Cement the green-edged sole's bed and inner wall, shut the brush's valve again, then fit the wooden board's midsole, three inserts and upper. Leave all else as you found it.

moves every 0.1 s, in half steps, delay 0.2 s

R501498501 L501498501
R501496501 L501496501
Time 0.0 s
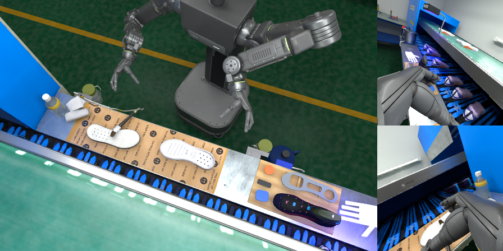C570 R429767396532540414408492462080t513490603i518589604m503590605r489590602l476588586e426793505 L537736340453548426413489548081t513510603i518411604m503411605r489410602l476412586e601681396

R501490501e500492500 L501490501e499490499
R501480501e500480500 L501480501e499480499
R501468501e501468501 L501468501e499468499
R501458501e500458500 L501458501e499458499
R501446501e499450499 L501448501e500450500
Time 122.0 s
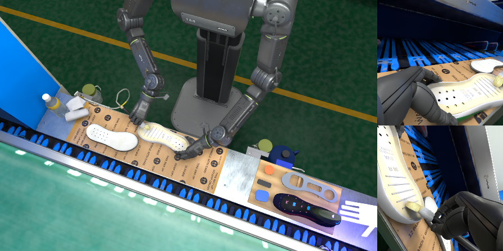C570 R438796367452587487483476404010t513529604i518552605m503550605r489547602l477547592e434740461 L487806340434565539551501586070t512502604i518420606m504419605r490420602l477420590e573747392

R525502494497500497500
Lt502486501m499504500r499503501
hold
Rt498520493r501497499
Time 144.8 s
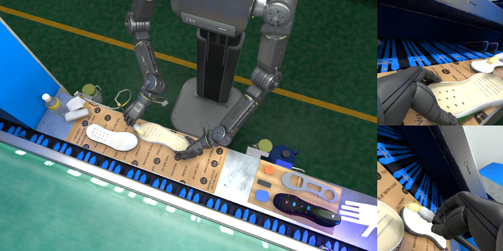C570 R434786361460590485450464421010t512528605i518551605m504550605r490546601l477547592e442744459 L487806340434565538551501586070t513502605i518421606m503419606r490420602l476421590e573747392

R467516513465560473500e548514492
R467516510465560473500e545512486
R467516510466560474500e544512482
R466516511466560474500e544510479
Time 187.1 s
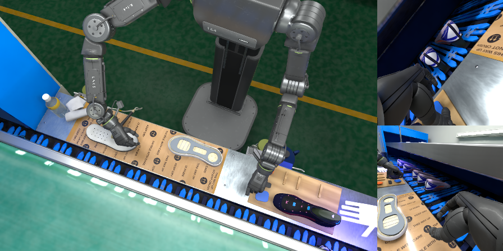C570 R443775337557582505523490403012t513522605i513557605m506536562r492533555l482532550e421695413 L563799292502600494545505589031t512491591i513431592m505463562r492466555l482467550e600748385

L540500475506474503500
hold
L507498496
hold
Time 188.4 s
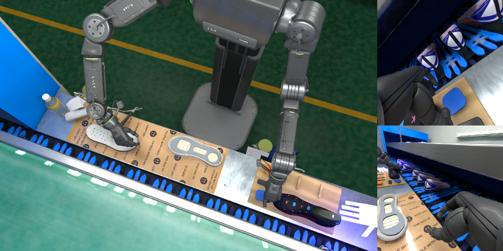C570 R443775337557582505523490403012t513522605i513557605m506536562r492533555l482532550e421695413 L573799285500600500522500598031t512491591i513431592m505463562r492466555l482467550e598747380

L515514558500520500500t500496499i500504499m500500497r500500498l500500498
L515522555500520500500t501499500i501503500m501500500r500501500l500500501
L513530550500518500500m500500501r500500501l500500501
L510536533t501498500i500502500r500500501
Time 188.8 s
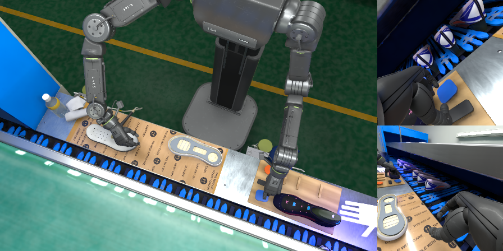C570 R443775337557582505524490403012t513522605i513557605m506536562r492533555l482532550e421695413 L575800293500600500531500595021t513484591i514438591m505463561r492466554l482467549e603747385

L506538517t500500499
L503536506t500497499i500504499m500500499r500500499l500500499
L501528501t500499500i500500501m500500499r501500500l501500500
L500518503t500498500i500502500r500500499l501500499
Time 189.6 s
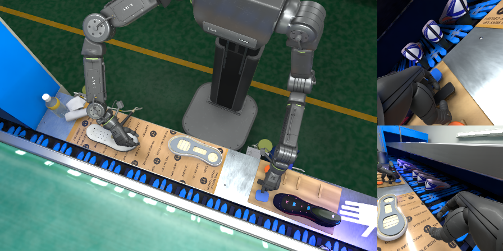C570 R443775337557582505523490403012t513522605i513557605m506536562r492533555l482532550e421696413 L576809298500600500537500593014t514480590i514444591m505463562r492466555l483467550e606746388

Lt500498500i500503500
Lt499499500i500502499m500500499r500500499
Lt500497499i501504498m500500497r500500497l500500498
hold
Lt500496499i501506498m500500497l500500498
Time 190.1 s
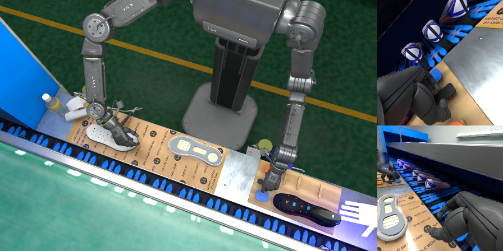C570 R443775337557582505523490403012t513522605i513557605m506536562r492533555l482532550e421696413 L576809298500600500537500593009t514477591i515447592m505463562r492466555l483467550e606746388

L501492501m500500497r500500498l500500498
L501484501t500496498r500500498l500500498
L501468501m500500497r500500498l500500498
L497456503
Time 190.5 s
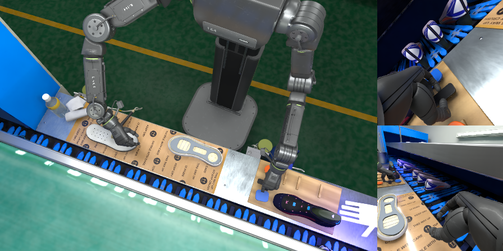C570 R443775337557582505523490403012t513522605i513557605m506536562r492533555l482532550e421696413 L576809298500600500537500593009t514477591i515447592m505463558r492466552l482467547e606746388

L482450510t500495498i501506497m500500498r500500498l500499498
L460456523
L428470541m500499498r500499498e470510527
L399484555e474508525
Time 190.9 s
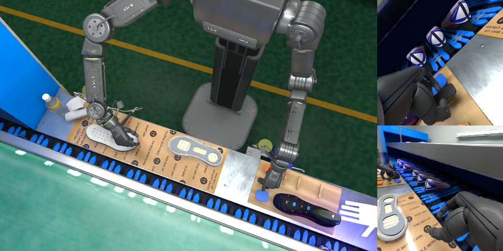C570 R443775337557582505524490403012t513522605i513557605m506536562r492533555l482532550e421696413 L575802299500600500537500593009t514477591i515447592m505463555r492467550l482466545e607746389

L378494568e474508523
L368498572t500495497m500500499r499499499l500499499e482504510
L365500575501498501500e483504497
L364498576e476504490
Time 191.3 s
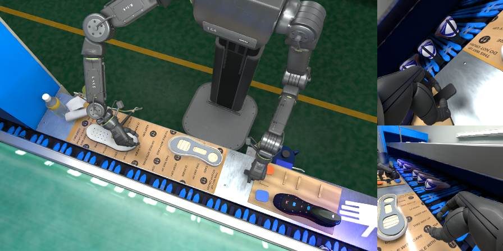C570 R443775337557582505524490403012t513522605i513557605m506536562r492533555l482532550e421696413 L558800307501600500537500593009t514477591i515447592m505462553r492466549l482466544e603748394

L364498576e473504479
L363498575r500499499e469504466
L365500575e465502450
L370500573e456500442
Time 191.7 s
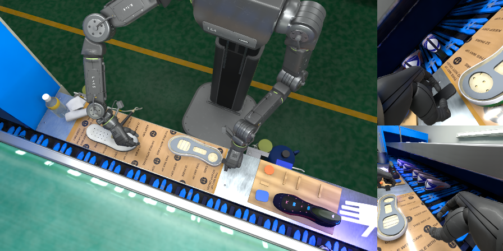C570 R443775337557582505524490403012t513522605i513557605m506536562r492533555l482532550e421696413 L535800320501600500536500593009t514477591i515447592m505462553r491465548l482465543e599748394

L387504565e449500452
L407510553e443500474
L439524535e453502490
L467532518e467500499
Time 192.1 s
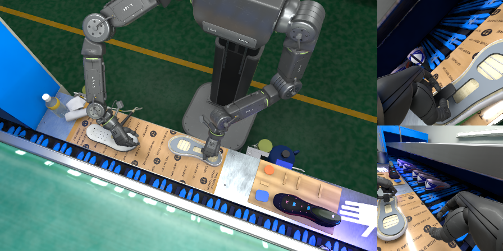C570 R443775337557582505523490403012t513522605i513557605m506536562r492533555l482532550e421695413 L514800331501600500536500593009t514477591i515447592m505462553r491464547l482465543e592749386

L490528507e484500499
L500516503e493500499
Le499500499
hold
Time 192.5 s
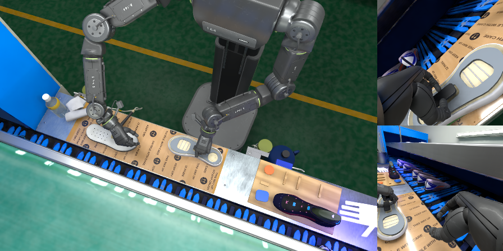C570 R443775338557582505523490403012t513522605i513557605m506536562r492533555l482532550e421695413 L508805335500600500536500593009t514477591i515447592m505462553r491464547l482465543e586749385

hold
L501506499500496500500
L500512497500494500500
L500514497
L501514499
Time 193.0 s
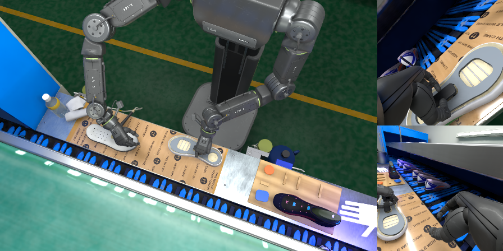C570 R443775337557582505523490403012t513522605i513557605m506536562r492533555l482532550e421695413 L508805335500600500536500593009t514477591i515447592m505462553r491464547l482465543e586749385

hold
Lt500496498i501505498
Lt500499499i500502499
Lt500501500i500499500
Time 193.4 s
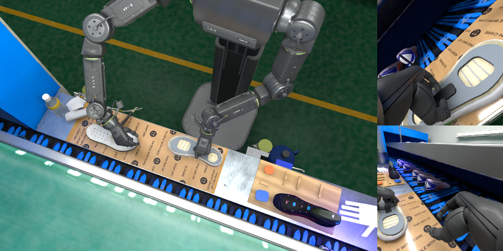C570 R443775337557582505523490403012t513522605i513557605m506536562r492533555l482532550e421695413 L508808334500600500534500594009t514477591i515447592m505462553r491464547l482465543e585749385

Lt500502500i500498500
Lt500503500i500497501
Li499496501
Lt499503500
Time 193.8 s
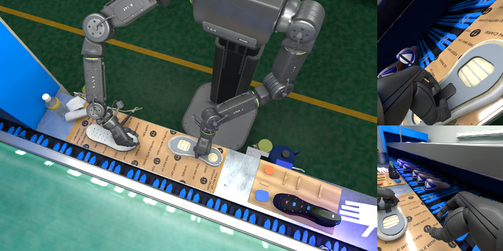C570 R443775337557582505523490403012t513522605i513557605m506536562r492533555l482532550e421696413 L508808334500600500534500594010t514477591i515447591m505462553r491464547l482465543e585749385

Li499496501
L503498500t500501500
L503480500t500499500
L507460496t500501500i499492501m500500501r500501501l500501501
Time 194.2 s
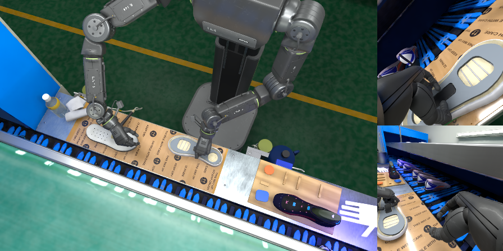C570 R443775338557582505523490403012t513522605i513557605m506536562r492533555l482532550e421696413 L508808334500600500534500594015t514481591i514445591m505462553r491464547l482465543e585749385

L531448477499498501500t499507500i499490500m500501505r500501504l500501503
L561450456499496501500t497510500i499489499m500500505r500501503
L596464432500494500500m500500505r500501506l501502503e574488466
L618480414500494500500t500504500m500500505r500501504l501502503
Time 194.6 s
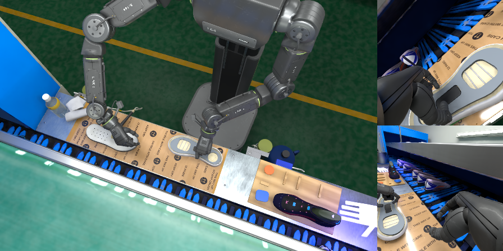C570 R443775337557582505523490403012t513522605i513557605m506536562r492533555l482532550e421696413 L509803333500600500534500594020t514483591i513437592m505463555r491465549l482466544e587749385

L632492403500494500500r500500504
L636496399500494500500r500500502
L639498399500492500500m500500501l500500501
L639498399500492500500
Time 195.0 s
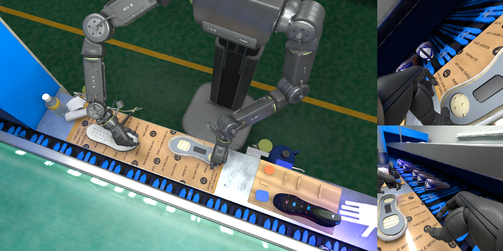C570 R443775337557582505523490403012t513522605i513557605m506536562r492533555l482532550e421695413 L526799320500600500531500595031t512490591i513430591m505463561r492466554l482468548e600746379

L637498400500492500500e574456455
L636498401499492499500l500499501e567454454
L628496407497492500500
L613496415
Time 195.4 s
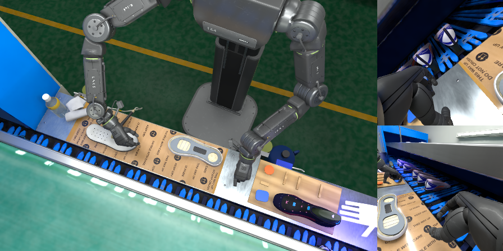C570 R443775337557582505523490403012t513522605i513557605m506536562r492533555l482532550e421695413 L549799303500600501527499596031t513490591i513430591m505463562r492466555l482468549e613740373

L589496434500494500500
L567498454500496500500
L538498473
hold
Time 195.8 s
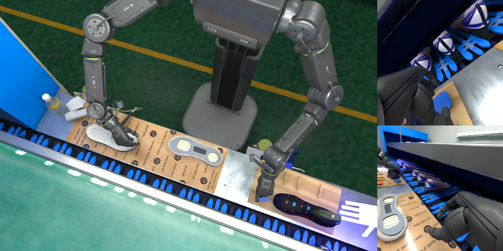C570 R443775337557582505523490403012t513522605i513557605m506536562r492533555l482532550e421695413 L568799289500600500523500597031t513490591i513430591m505463562r492466555l482467550e622734366

L506498497
hold
L501498501
hold
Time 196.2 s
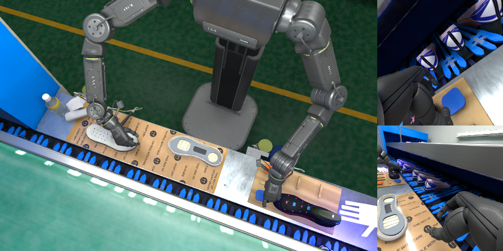C570 R443775337557582505523490403012t513522605i513557605m506536562r492533555l482532550e421695413 L573799285500600500522500598031t513490591i513430591m505463562r492466555l482467550e623732365

L501510501
L500528503
L500542503
L500548503
L501544501
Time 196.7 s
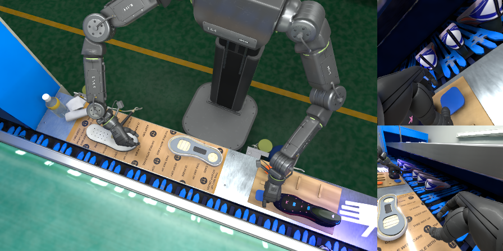C570 R443775337557582505523490403012t513522605i513557605m506536562r492533555l482532550e421695413 L573801285500600500522500598031t513490591i513430591m505463562r492466555l482467550e622732365

L500536503
L500526503
hold
Lt501495500i501505500
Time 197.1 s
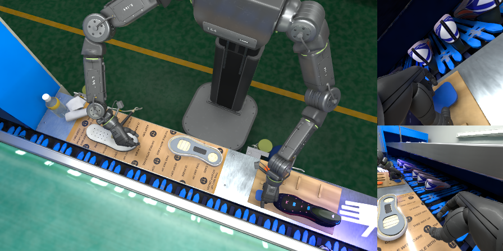C570 R443775337557582505523490403012t513522605i513557605m506536562r492533555l482532550e421695413 L573808285500600500522500598031t513490591i513430591m505463562r492466555l482467550e618735365

L501502501
L501500501i500505500
Lt500499500i500501500
Lt500496499i500504499m500500499r500500498l500500499
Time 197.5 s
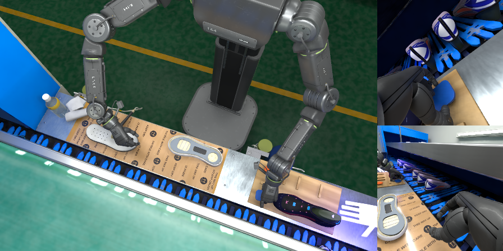C570 R443775337557582505523490403012t513522605i513557605m506536562r492533555l482532550e421695413 L573810285500600500522500598027t513488591i513433592m505463562r492466555l482467550e617735365

Lm500500497l501500498
Lt500495499i501505499r500500497
Lm500500497l501500498
L501496501m500500497r500500498l500500498
L501488501r500500498l500500498
L501476501m500500498r500500498
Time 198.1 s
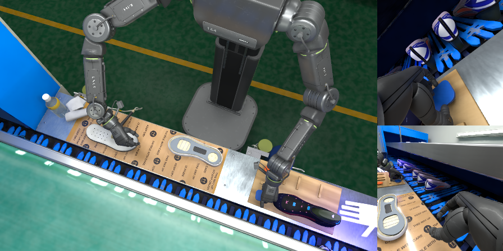C570 R443775337557582505523490403012t513522605i513557605m506536562r492533555l482532550e421695413 L573810285500600500522500598026t513487591i513434591m505463559r492466553l482467548e617735365

L500460500
L491452508t500495499i500506499m500500498r500499498l500499498
L477452517
L450462535500502500500
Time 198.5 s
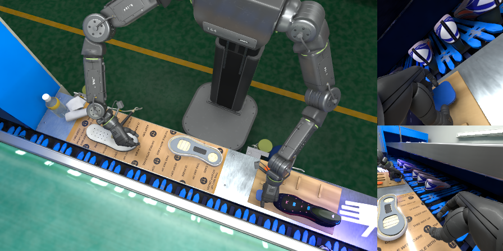C570 R443775337557582505524490403012t513522605i513557605m506536562r492533555l482532550e421695413 L573807285500600500522500598026t513487591i514434591m505463556r492466551l482467546e619734365

L422476555500504500500m500499498r500499498l500499499
L398490570500506500500e465530524
L384496579500506500500e450536527
L378498585500506500500e441538528
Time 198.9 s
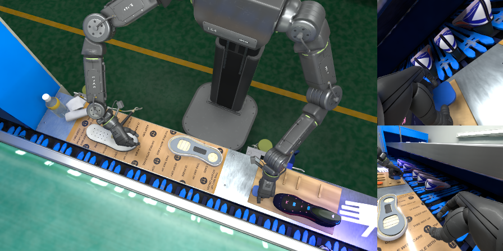C570 R443775337557582505524490403012t513522605i513557605m506536562r492533555l482532550e421695413 L566800290500600500523500597026t513487591i513434592m505463554r492465549l482466544e620735367

L374498586500506500500e432538531
L374498586500506500500e426536531
L374498586501506501500e421532531
L375498587501506501500e418528531
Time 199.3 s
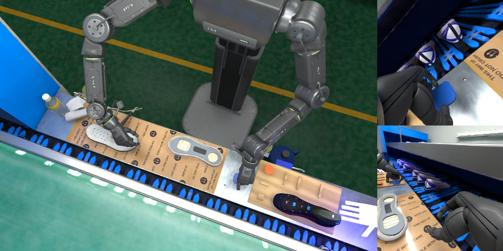C570 R443775337557582505523490403012t513522605i513557605m506536562r492533555l482532550e421695413 L546800303501600500526500596026t513487591i513434592m505462553r492465548l482465544e611741372

L375498587500506503500
L375498587499508501500
L375498585
L375498585500508500500
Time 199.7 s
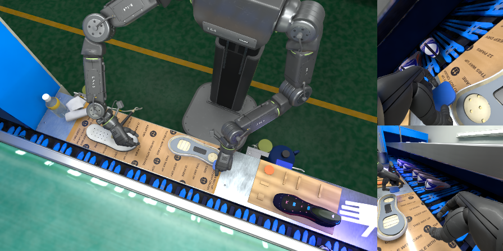C570 R443775337557582505524490403012t513522605i513557605m506536562r492533555l482532550e421695413 L525800317500600500529500596026t513487591i513434592m505462553r492465548l482465544e598746378

L375498585e404502525
L387500579500506500500
L402506569500506500500
L429516551e445492498
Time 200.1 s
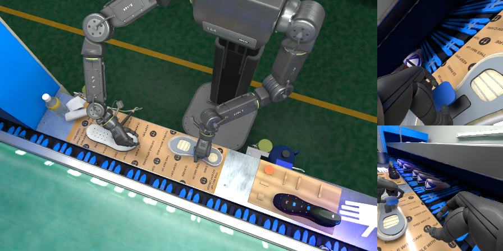C570 R443775337557582505523490403012t513522605i513557605m506536562r492533555l482532550e421695413 L504800331500600500533500594026t513487591i513434592m505462553r492465548l482465544e582749383

L459528530e469492477
L484532513e489494472
Le497496480
hold
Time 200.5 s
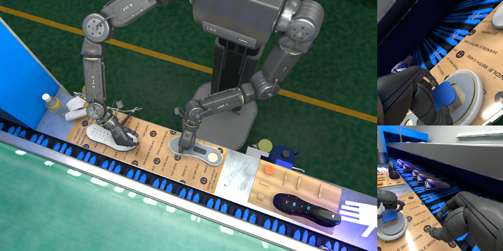C570 R443775338557582505523490403012t513522605i513557605m506536562r492533555l482532550e421695413 L490802341501600500535500594026t513487591i513434592m505462553r492465548l482465544e571748384

hold
hold
L504506501
L504512501500498500500
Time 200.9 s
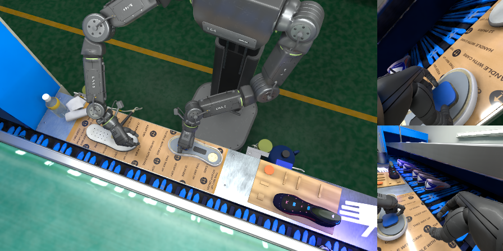C570 R443775337557582505523490403012t513522605i513557605m506536562r492533555l482532550e421695413 L490805341500600500536500593026t513487591i513434592m505462553r492465548l482465544e571747382

L504514501
L501514501
hold
Lt500496499i500504499r500499499l500500499
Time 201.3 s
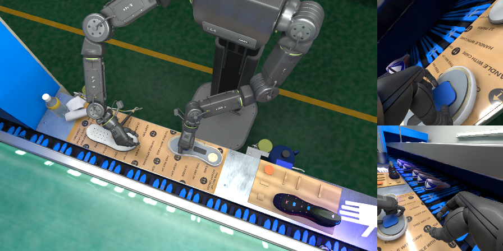C570 R443775337557582505523490403012t513522605i513557605m506536562r492533555l482532550e421695413 L490807341500600500535500594026t513487591i513434592m505462553r492465548l482465544e571747382

Lt500499500i500501500r500499500l500500499
Lt500501500i500499500r500501500l500500501
Lt499502500r500501500l500500501
Li500497500
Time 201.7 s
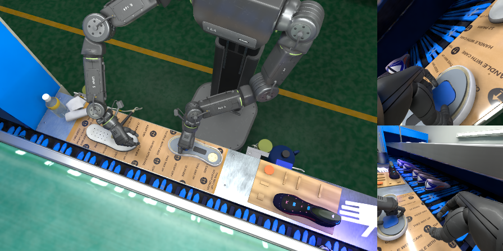C570 R443775338557582505524490403012t513522605i513557605m506536562r492533555l482532550e421696413 L490808341500600500535500594026t513487591i513434591m505462553r492464547l482465543e570747382

Lt499503501
hold
Li500498501
L504498501t500503500i499498501
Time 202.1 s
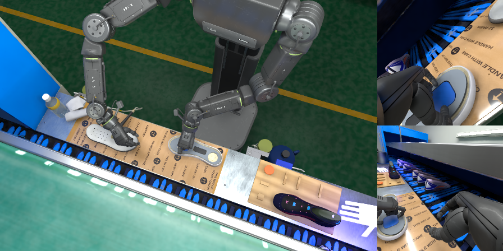C570 R443775338557582505523490403012t513522605i513557605m506536562r492533555l482532550e421696413 L490808341500600500535500594028t512488591i513432591m505462553r492465547l481465544e570747382

L504480501t500504500
L511460500500498500500t500502500i499500501
L540448489499488501500t501499500m500501502r500500501l500500501
L576450478499476501500i500502500m500500505r500501503l501501502
L617466465500462500500m500500505r500501506l500501502e578508510
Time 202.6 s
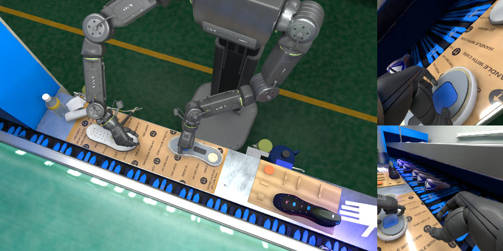C570 R443775337557582505523490403012t513522605i513557605m506536562r492533555l482532550e421696413 L490805341500600500535500594032t512491591i513430592m505462553r492465547l481465544e571747382

L646482459500454500500i500501499m500500505l501502503e589506513
L663492454500448500500m500501504l501501503e593502517
L667498452500446500500m500501503r500500502e589500524
L668498451499444499500m500500502e573500540
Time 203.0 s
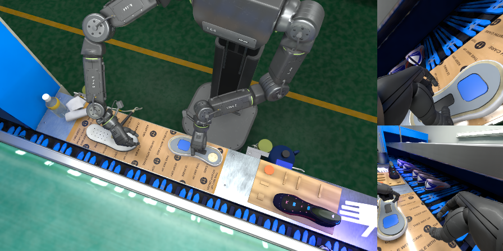C570 R443775338557582505524490403012t513522605i513557605m506536562r492533555l482532550e421695413 L506799336500600500517500598029t513489591i513432592m505463559r492466552l482467546e583749384

L668498451499444499500r500500502l500500502e556498554
L671498451500446497500m500500501e547496555
L671500451500446497500e534496554
L671500451499446499500e527496544
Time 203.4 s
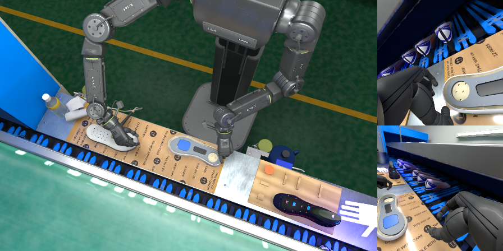C570 R443775337557582505524490403012t513522605i513557605m506536562r492533555l482532550e421696413 L533798328499600500487500599029t513489591i513432591m505463562r492466555l482467549e596749390

L670502452499446499500
L661500455499448499500
L646500459500452497500
L615500468500462497500e507498501
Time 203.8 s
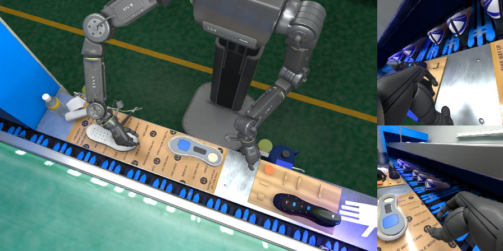C570 R443775337557582505523490403012t513522605i513557605m506536562r492533555l482532550e421696413 L560798320499600501458499591029t513489591i513432591m505464562r492466556l482467550e602748398

L584498476499472499500e493502504
L550498487499484499500e486504506
Le490502504
hold
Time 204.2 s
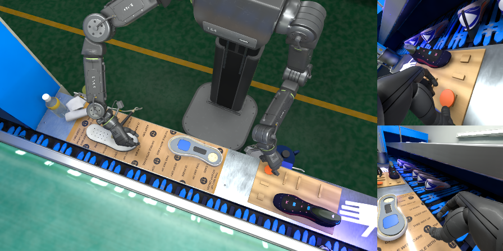C570 R443775337557582505523490403012t513522605i513557605m506536562r492533555l482532550e422696413 L580798314499600500438499578029t513489591i513432591m505464562r492466556l482467550e604747398

hold
hold
L501520501
L503538500
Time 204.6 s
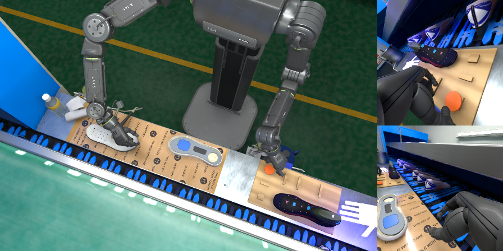C570 R443775337557582505523490403012t513522605i513557605m506536562r492533555l482532550e422696413 L583798313500600500436500576029t513489591i513432591m505464562r492466556l482467550e603747399

L503550500
L503548500
L501542501
L501534501
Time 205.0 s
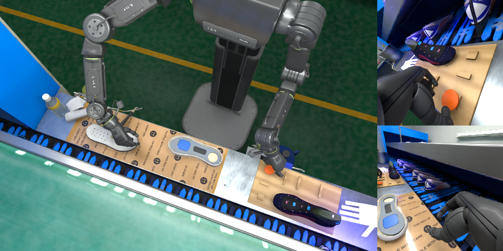C570 R443775337557582505523490403012t513522605i513557605m506536562r492533555l482532550e421696413 L583803313500600500436500576029t513489591i513432591m505464562r492466556l482467550e602748399

L501522501
Lt500497499i500503500
Lt501494499i501505500
Lt501495500
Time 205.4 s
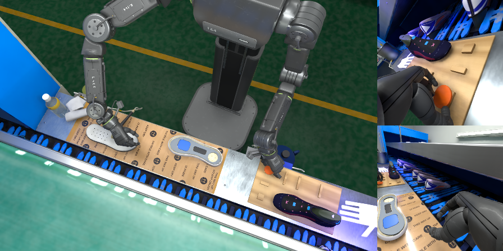C570 R443775337557582505523490403012t513522605i513557605m506536562r492533555l482532550e422696413 L583810313500600500436500576029t513489591i513432591m505464562r492466556l482467550e601748398

Lt500498500i500501500
Li500502499m500500499r500500499
Lt500497499i501505498m500500497r500500498l500500498
Lr500500497
Lt500495499i500505499m500500497l501500498
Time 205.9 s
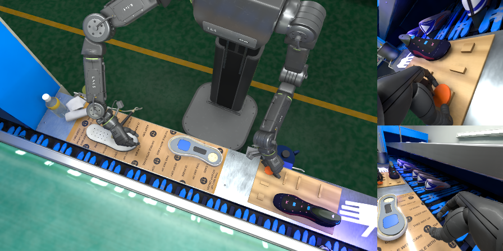C570 R443775337557582505523490403012t513522605i513557605m506536562r492533555l482532550e422696413 L583810313500600500436500576024t513486591i513435591m505464562r492466555l482467550e601748398

Lt500496500i500504500m500500497r500500498l501500498e509498494
Lr500500498e537492475
Lm500500497r500500498l500500498e567482454
Lr500500498e584472434
